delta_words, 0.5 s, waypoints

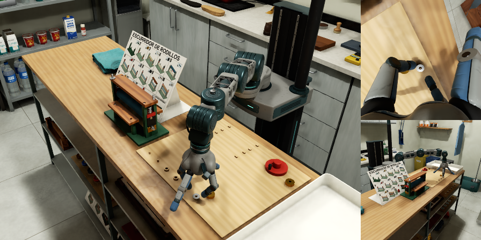R 50 821 808, -4 100 -6, -81 0 58, 38, tips 0 -29 157, 124 0 138, 0 28 157, -124 0 139. Base. Camera 875, 0 56 83, 100 0 0

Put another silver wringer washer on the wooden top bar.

R down 29 ccw 1t500500500i500500500m500500500r500500500
